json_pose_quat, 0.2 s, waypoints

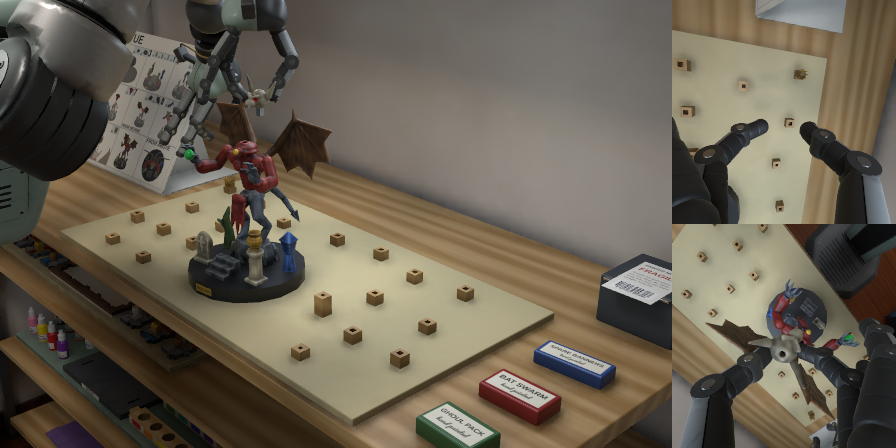R 498 -18 311, -9 -15 -98, -79 61 -2, 22, tips 0 -20 144, 23 78 145, 0 19 146, -23 82 143. L 615 258 174, 21 27 -94, 97 3 23, 31, tips 0 25 145, 23 -103 129, 0 -23 147, -23 -103 129. Base. Camera -264 -1044 638, 61 69 -39, 75 -66 0
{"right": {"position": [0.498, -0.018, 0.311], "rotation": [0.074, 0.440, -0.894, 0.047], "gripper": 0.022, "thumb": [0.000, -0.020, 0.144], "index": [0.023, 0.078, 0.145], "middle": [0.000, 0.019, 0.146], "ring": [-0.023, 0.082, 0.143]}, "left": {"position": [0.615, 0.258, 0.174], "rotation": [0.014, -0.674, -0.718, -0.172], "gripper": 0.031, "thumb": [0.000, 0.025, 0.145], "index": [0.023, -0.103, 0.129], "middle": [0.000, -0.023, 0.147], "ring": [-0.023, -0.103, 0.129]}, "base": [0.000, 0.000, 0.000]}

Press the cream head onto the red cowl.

{"right": {"position": [0.492, 0.003, 0.290], "rotation": [0.071, 0.448, -0.890, 0.047], "gripper": 0.007, "thumb": [0.000, 0.010, 0.128], "index": [0.023, 0.079, 0.145], "middle": [0.000, -0.028, 0.115], "ring": [-0.023, 0.082, 0.144]}, "left": {"position": [0.636, 0.275, 0.149], "rotation": [0.037, -0.724, -0.668, -0.169]}}
